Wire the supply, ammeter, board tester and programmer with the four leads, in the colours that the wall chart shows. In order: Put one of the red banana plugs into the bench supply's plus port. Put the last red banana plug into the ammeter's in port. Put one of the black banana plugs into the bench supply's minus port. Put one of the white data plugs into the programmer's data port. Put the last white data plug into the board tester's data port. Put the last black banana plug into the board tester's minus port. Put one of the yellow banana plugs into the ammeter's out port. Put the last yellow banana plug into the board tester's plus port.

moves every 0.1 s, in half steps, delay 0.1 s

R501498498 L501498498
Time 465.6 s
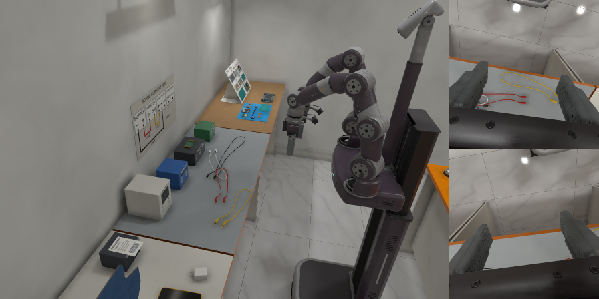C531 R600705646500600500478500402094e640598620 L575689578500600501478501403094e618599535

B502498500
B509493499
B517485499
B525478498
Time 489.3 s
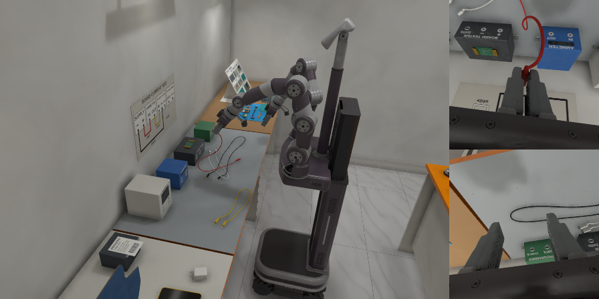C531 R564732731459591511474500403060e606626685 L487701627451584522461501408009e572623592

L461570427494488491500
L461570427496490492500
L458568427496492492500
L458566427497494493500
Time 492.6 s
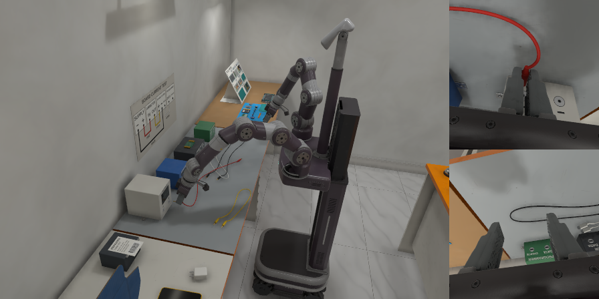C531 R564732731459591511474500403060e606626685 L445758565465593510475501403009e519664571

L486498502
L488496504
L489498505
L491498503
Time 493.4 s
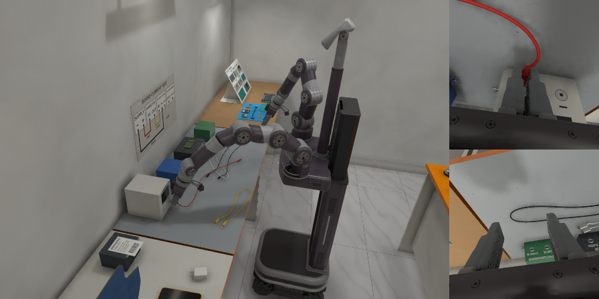C531 R564732731459591511474500403060e606626685 L440758566465593510475501403009e517667571

hold
L492498501
L486498502
L482498505
L484498506
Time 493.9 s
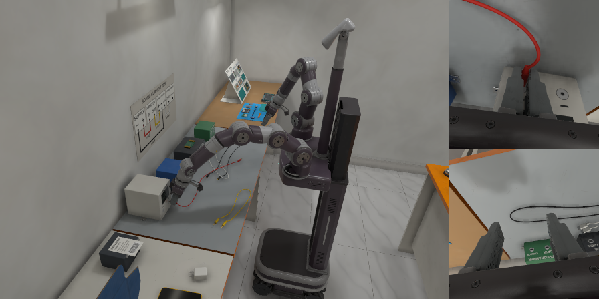C531 R564732731459591511474500403060e606626685 L439759566466593510475501403009e516669572

L479498505
L475498504
L475498504
L477498506
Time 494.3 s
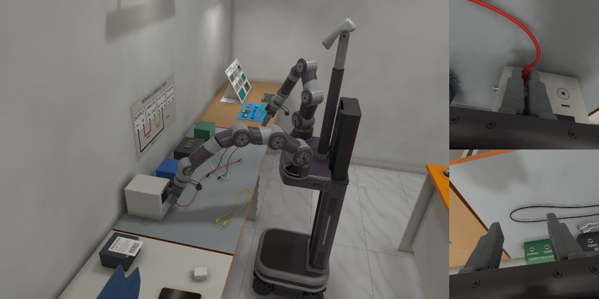C531 R564732730459590511475500403060e606626685 L438759566467594510475501403010e515671572

hold
hold
L471498507
L468498507
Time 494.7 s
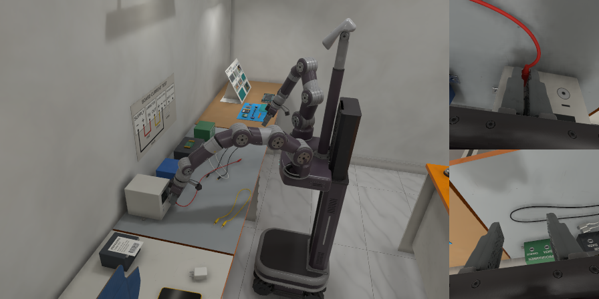C531 R564732730459590511475500403060e606626685 L438759567468594510475501403010e514671572

hold
L474498506
hold
hold
L486498502
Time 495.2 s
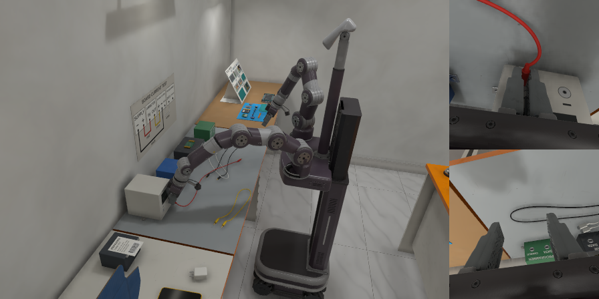C531 R564732730459590511474500403060e606626685 L438759567468594510475501403009e514672572

L497498500501500508510
L499498502501500506508
L499498502
hold
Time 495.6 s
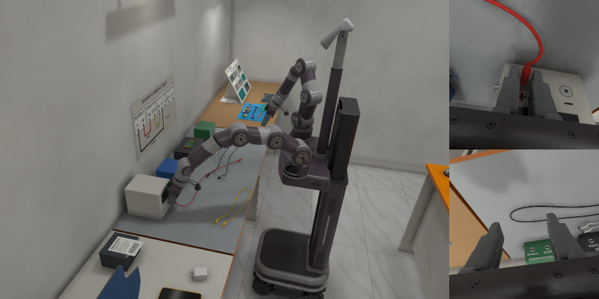C531 R563732731459591511474500403060e606626685 L437759567465593510474501403018e515670572

L504496498
L508498499
L511498498
hold
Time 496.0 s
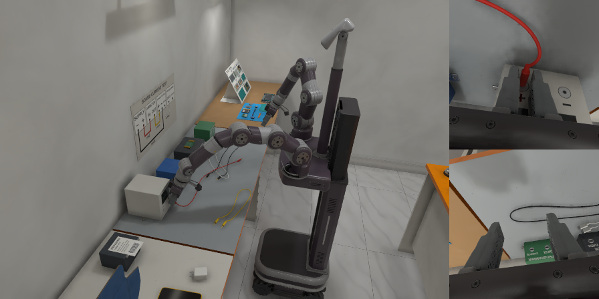C531 R564732731459591511474500403060e606626685 L438759567465593510475501403017e516669572

hold
hold
L502498501499500502482
hold
L503498500500500500500
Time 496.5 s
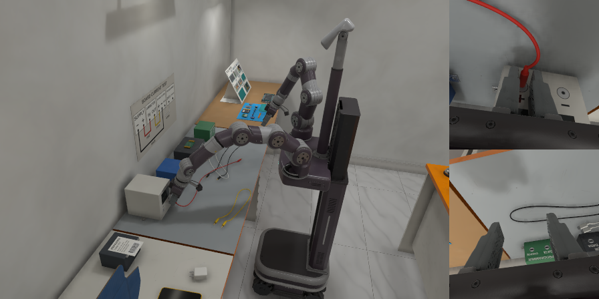C531 R564732731459591511474500403060e606626685 L438759566464593509475500403010e516668572

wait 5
L504498501
hold
hold
L500498500
L496498502
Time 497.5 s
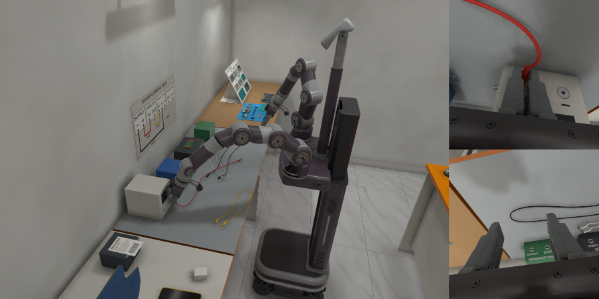C531 R564732731459591511474500403060e606626685 L438759566464593510475500403009e516668572

L491498503
L485498504
L481498503
L477498506
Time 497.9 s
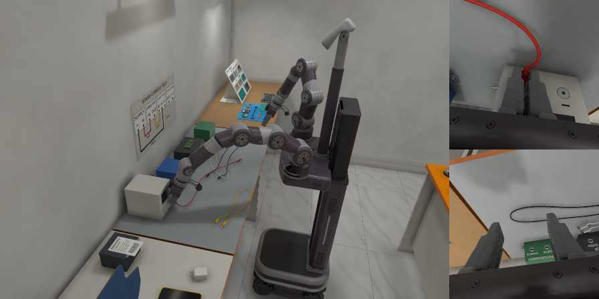C531 R564732730459590511475500403060e606626685 L438759566467594510475501403009e515670572

hold
hold
hold
hold
L492498501
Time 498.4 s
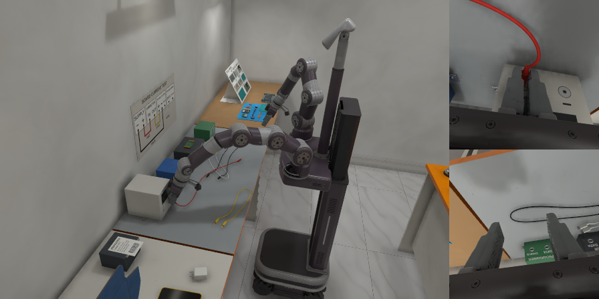C531 R564732730459590511474500403060e606626685 L437759567467594509475501403009e515671572

L500498500
L506498499
L507498500
hold
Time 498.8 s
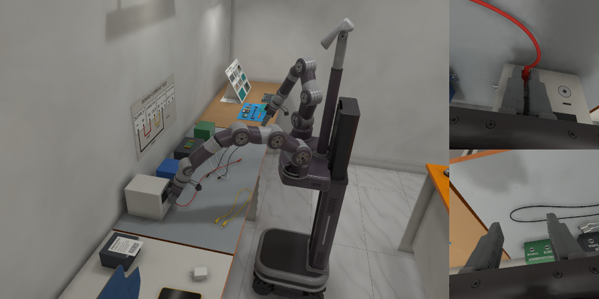C531 R563732731459591511474501403060e606626685 L437759567465593510475500403009e516669572

hold
L507496500500500500516
hold
L504494498
L503492500
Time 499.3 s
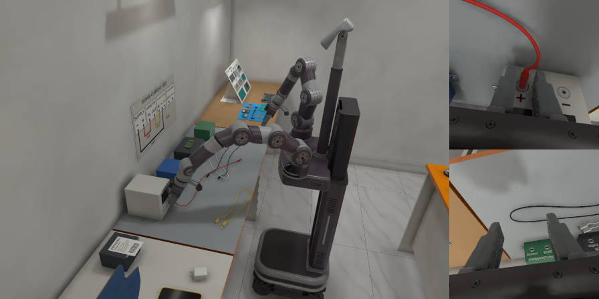C531 R564732731459591511474500403060e606626685 L438758566464593510475500403025e516668572

L511478498
L522464500500502500500
L541456521500514500500
L557458547501526498500
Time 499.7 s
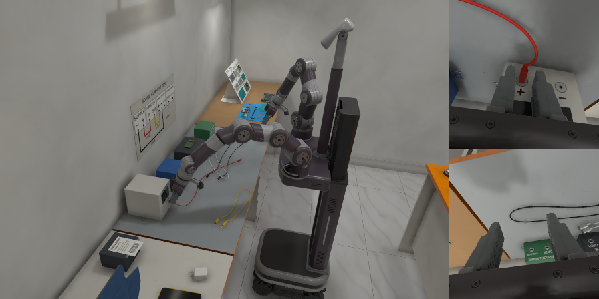C531 R563732731459591511474501403060e606626685 L442753567464593510473500404025e520661572

L563474571500536497500
L561492587500542497500
L561500591500544497500
L562502592500546497500
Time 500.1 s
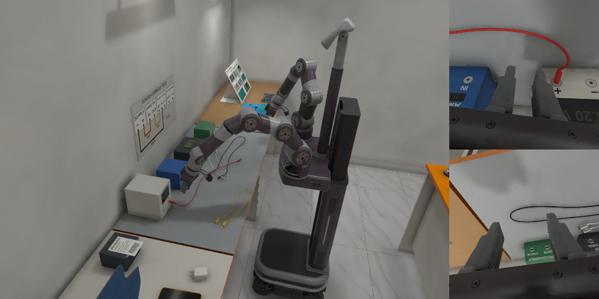C531 R564732731459591511474501403060e606626685 L455749583469593519447500415025e527652579

L565500592500546497500
L565500592500546497500
L565500592500546497500
L565500592500546497500
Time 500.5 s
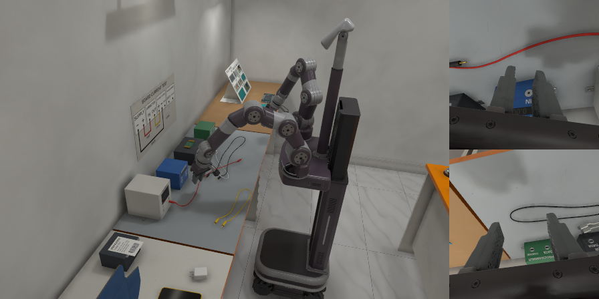C531 R564732731459591511474501403060e606626685 L469749602478594526422499438025e532648587

L564500591500546497500
L566502590500546497500
L565502589501546498500
L563500588500546500500
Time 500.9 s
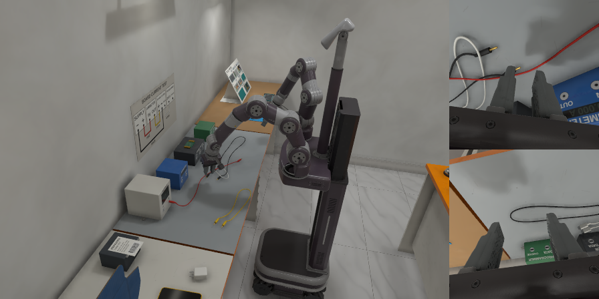C531 R564732731459591511474501403060e606626685 L485750624491595531404500472025e536645596

L566500587498544499500
L566500590498546499500
L565502589500546500500
L564502586500546500500
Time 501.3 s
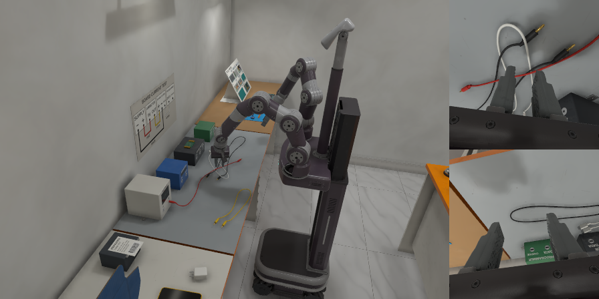C531 R564732731459591511474500403060e606626685 L500751643501595530400499506025e541645606

L565500589498546499500
L563500588498544499500
L564502586500544500500
L564502583500544500500
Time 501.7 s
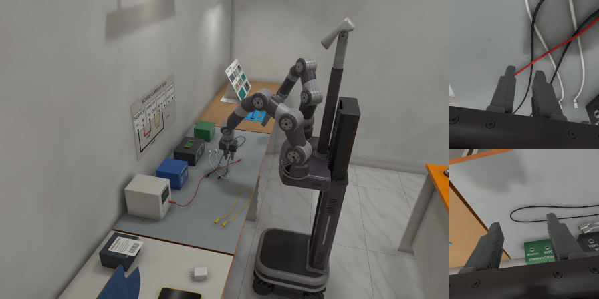C531 R564732731459591511474500403060e606626685 L512751660510596527406500535025e545647618

L555508572500538500500
L544516560500532500500
L528524537503520500500
L513526516503510500500
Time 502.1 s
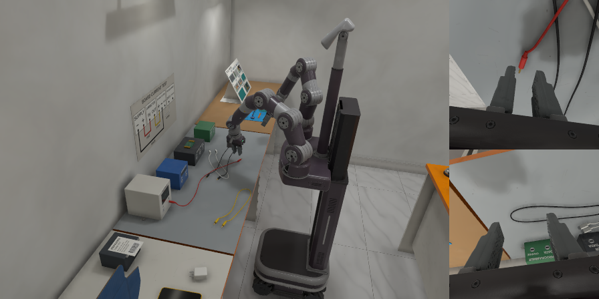C531 R564732731459591511474500403060e606626685 L523755675516596522419500559025e547651627

L504516505
hold
hold
hold
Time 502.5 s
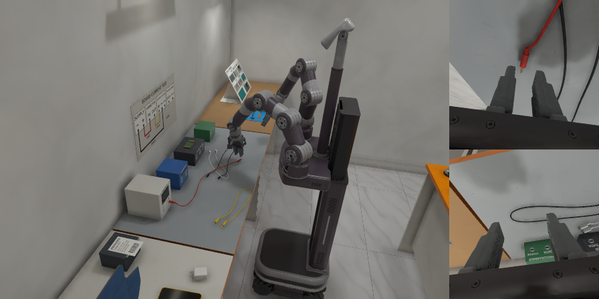C531 R564732731459591511474500403060e606626685 L524757676517596522420500560025e546653628

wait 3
L501500496
hold
L501498498
hold
L501500498
L501514498500502500500
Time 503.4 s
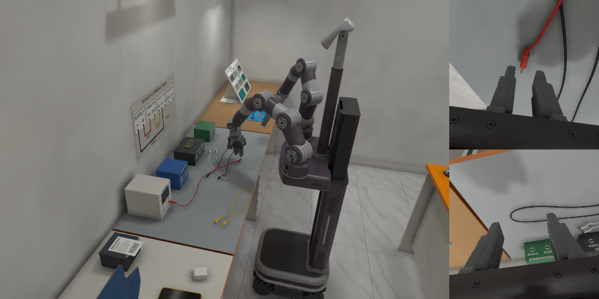C531 R564732731459591511474500403060e606626685 L524757676517596522420500560025e546653628

L503530500
L503538500500502500500
L501538498
L501528498
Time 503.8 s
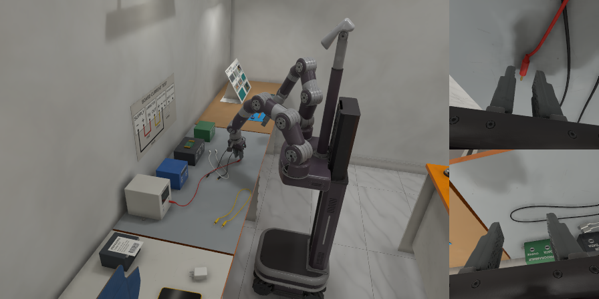C531 R564732731459591511474500403060e606626685 L524765676518596522421500562025e544658630

L502518497
L501508498
L501502498
hold
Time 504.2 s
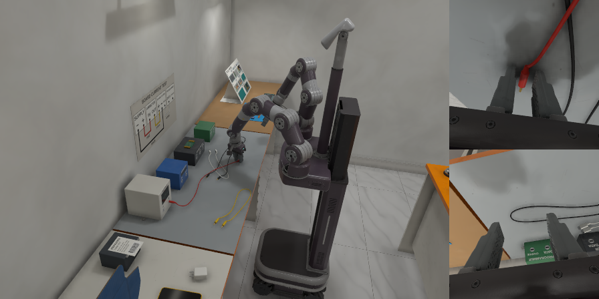C531 R564732731459591511474500403060e606626685 L524767676517596522421500562025e543660631

hold
L501502498500500500475
hold
hold
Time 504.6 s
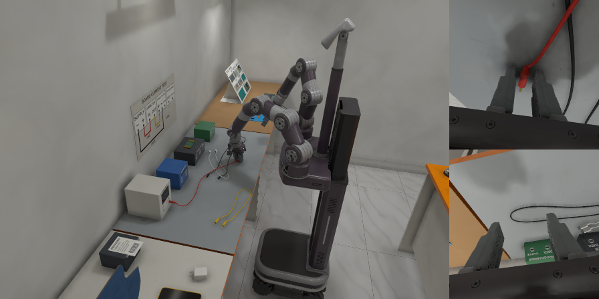C531 R564732731459591511474500403060e606626685 L524767676517596522421500562009e543660631

hold
L501490498
L501468498
L498442486500494500500
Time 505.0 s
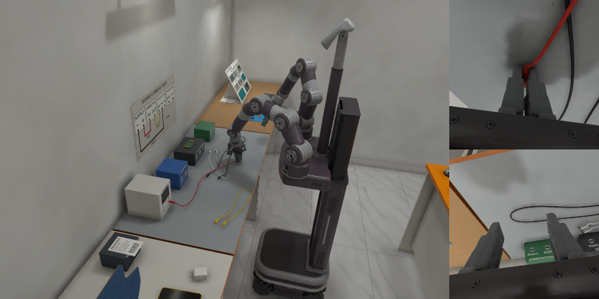C531 R564732731459591511474500403060e606626685 L524763676517596522421500561009e544657630

L490428466500480500500
L480438442500466500500
L474466421501454498500
L470488411500448497500
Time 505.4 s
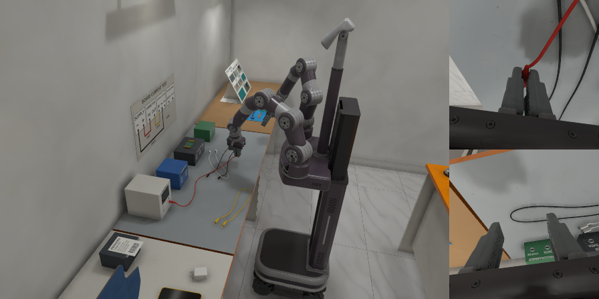C531 R564732731459591511475500403060e606626685 L520753665511596527409499541009e547647619

L468496407498444499500
L468498407497444500500
L470498406497444500500
L469498405497444500500
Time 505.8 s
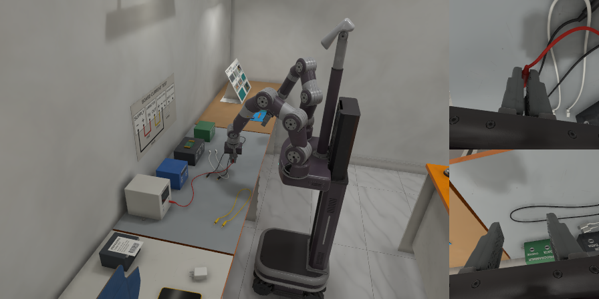C531 R564732731459591511475500403060e606626685 L512752645500596529400500500009e548642607

L469500405498444499500
L469500405498444499500
L469498405497446500500
L467498404497444500500
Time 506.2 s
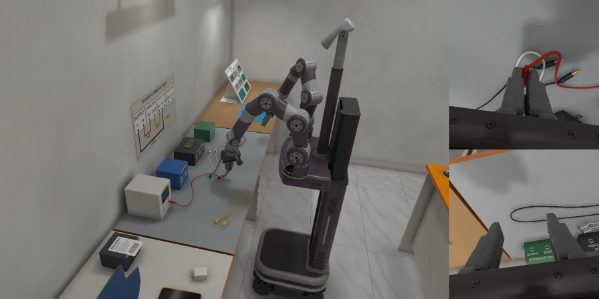C531 R564732731459591511475500403060e606626685 L504752622488596526411501454009e548640597

L468500402497444500500
L470500403497444500500
L469500405500444500500
L463500406500444500500
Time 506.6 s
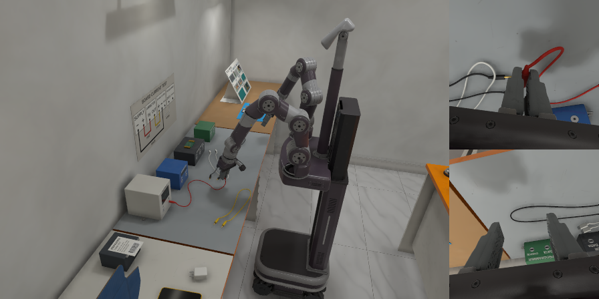C531 R564732731459591511475500403060e606626685 L497752604480596520434501425009e547639589

L454500409497442500500
L439502423497446500500
L419502448497454500500
L406502481497466500500
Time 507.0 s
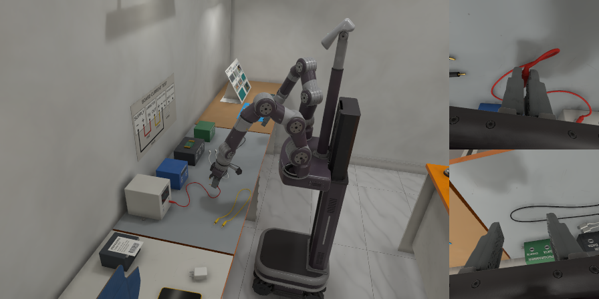C531 R564732731459590511474500403060e606626685 L481752588474596509470501405009e538641584

L402502515
L408504534499494502500
L422508536
L439510528
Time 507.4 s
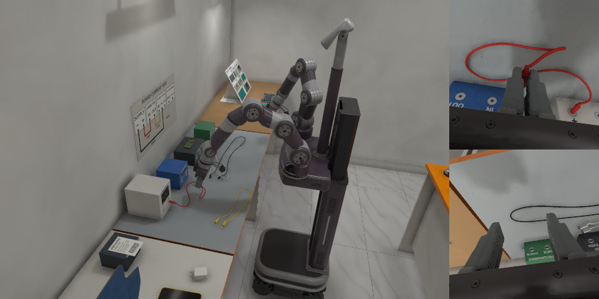C531 R564732731459591511474500403060e606626685 L464754593474596507475500403009e527649587

L457512516
L475510507
L492504501
hold
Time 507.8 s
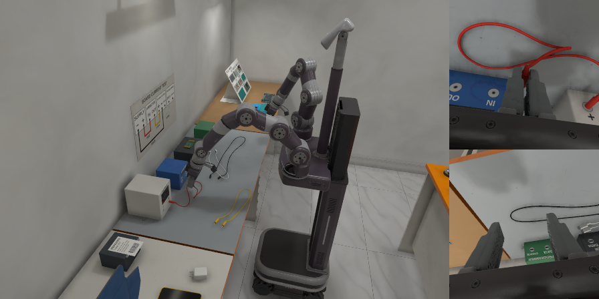C531 R564732731459591511474500403060e606626685 L457756596473596507475500403009e523654589

hold
hold
L500500503
L500504517
L502508533
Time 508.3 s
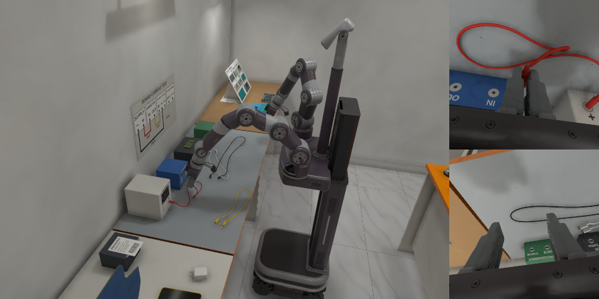C531 R564732731459591511474500403060e606626685 L457756597473596507475500403009e523654590

L501510544
L496510548
L489506536
L486502520
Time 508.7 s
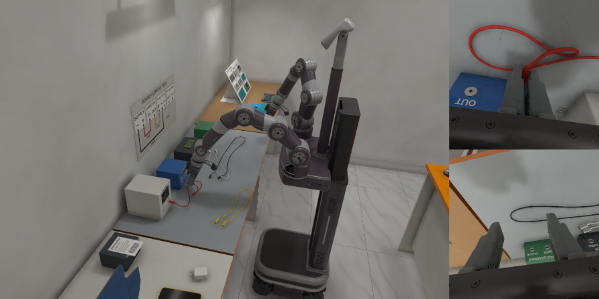C531 R564732731459591511474500403060e606626685 L456759606473596507475500403009e521657595

L486498510
L488500504
L489498502
L492498501
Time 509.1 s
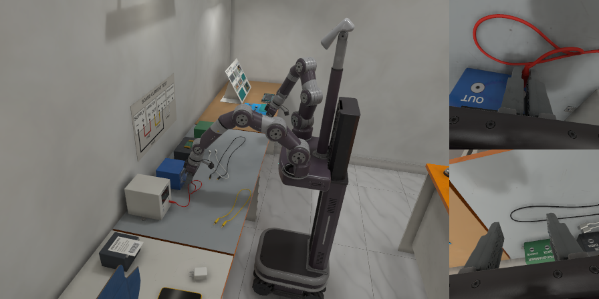C531 R564732731459591511474500403060e606626685 L453759608473596507475500403009e520659596

L491498503
L488498504
hold
L494500501
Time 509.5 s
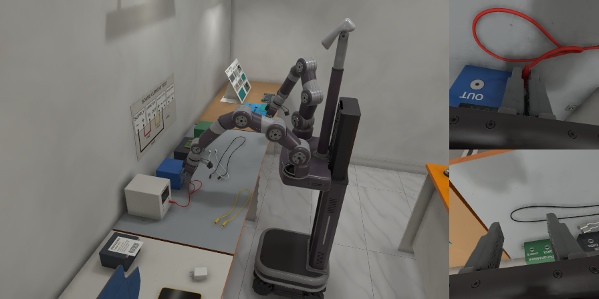C531 R564732731459591511474500403060e606626685 L451759609474596507475500403009e519660596

hold
hold
L494500501
L489500502
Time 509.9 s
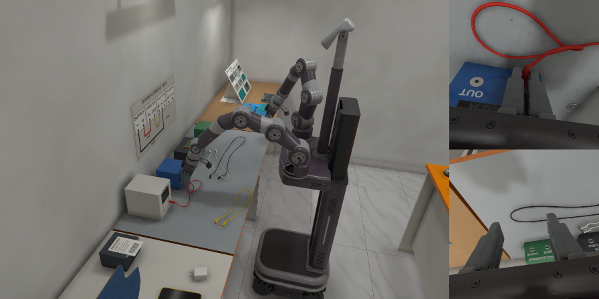C531 R564732731459591511474500403060e606626685 L451759609473596507475500403009e518661596

L486500502
L482500505
L479500505
L479500505
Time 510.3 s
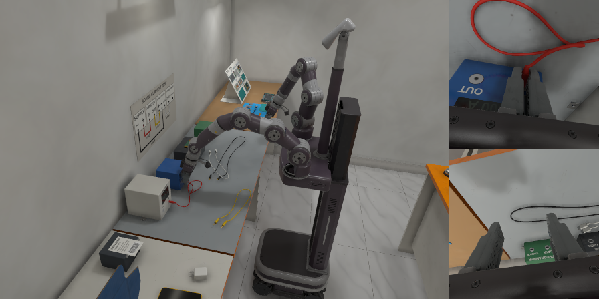C531 R564732731459590511474500403060e606626685 L449759609475596507475500403009e517663596

L479500505
hold
hold
L489500502
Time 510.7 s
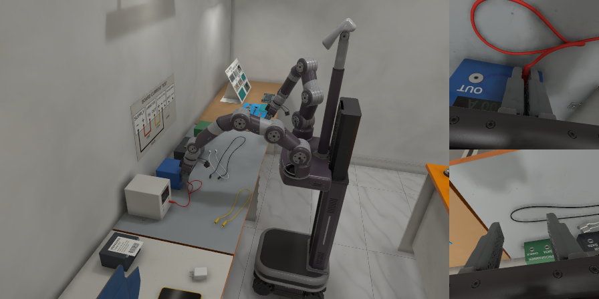C531 R564732730459590511475500403060e606626685 L449759609476597507475500403009e517663597

L498500499
L503500500
L506500499
hold
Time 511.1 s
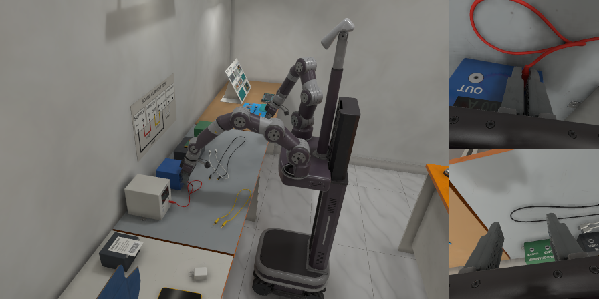C531 R563732731459591511474500403060e606626685 L449759609473596507475500403009e518661596

hold
L506498499500500500516
hold
L504496498
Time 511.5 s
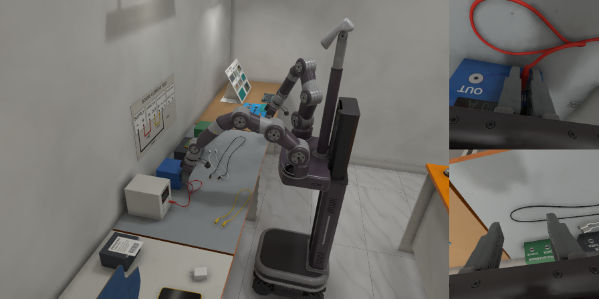C531 R564732731459591511474500403060e606626685 L449759609473596507475500403025e518661596

L503492500
L509480497
L519466497500498500500
L533458506500484500500
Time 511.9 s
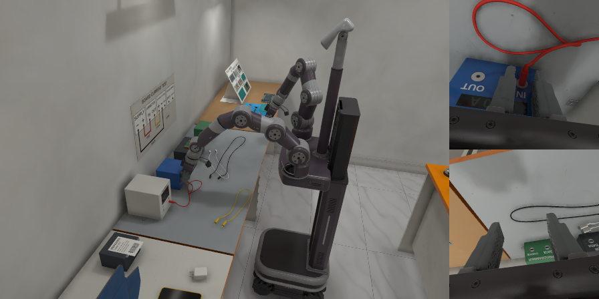C531 R563732731459591511474500403060e606626685 L451755609473596507476500403025e521657596

L540458516500468503500
L540474523500456503500
L534492528500450503500
L532502532499448502500
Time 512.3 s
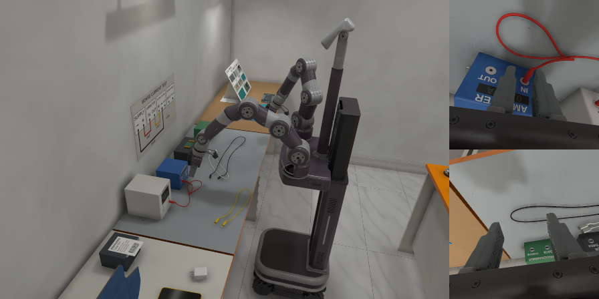C531 R564732731459591511474500403060e606626685 L460750614470595497511500401025e527650601

L530502531499448502500
L533502530499448504500
L533500530499448504500
L533500530498448503500
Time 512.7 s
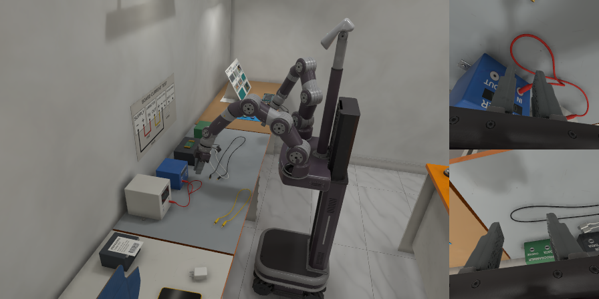C531 R564732731459591511474500403060e606626685 L467750621471594484549500413025e531650609

L533502530499448502500
L535504530499448502500
L535504530498448503500
L534504531498450503500
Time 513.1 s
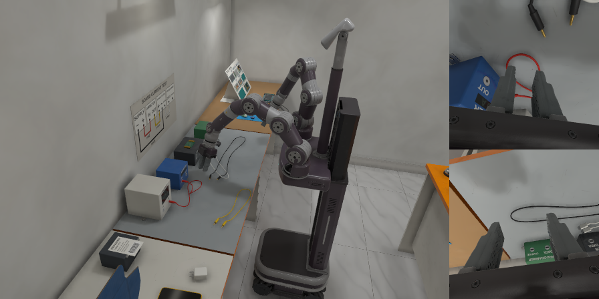C531 R564732731459591511474500403060e606626685 L474751627477594473576500435025e532653616

L535508530499452502500
L531512526499458502500
L525516520497466500500
L516520511498476499500
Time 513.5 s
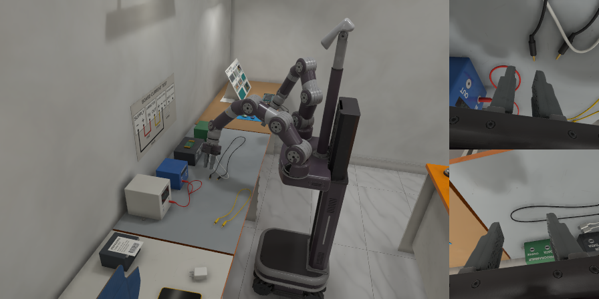C531 R564732731459591511474500403060e606626685 L480754633486593466593500463025e532658623

L508522506500488500500
L504514501
hold
hold
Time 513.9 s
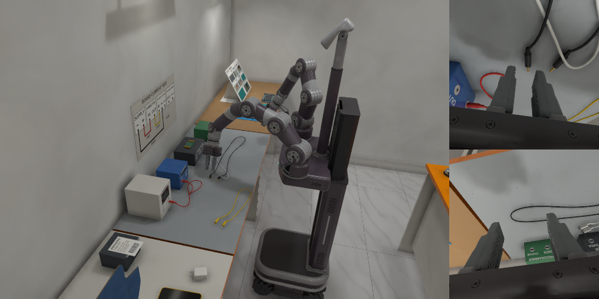C531 R564732731459591511474500403060e606626685 L481757634488593465595500468025e531660624

hold
L502514497500502500500
L503530495500506500500
L503538495
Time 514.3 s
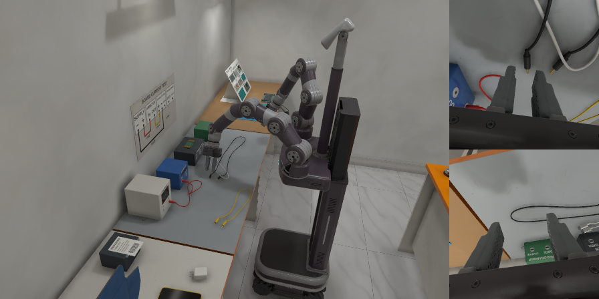C531 R564732731459591511474500403060e606626685 L482761634488593465594500466025e531662625

L502536497
L501526498502502501500
L503518500
L504508498
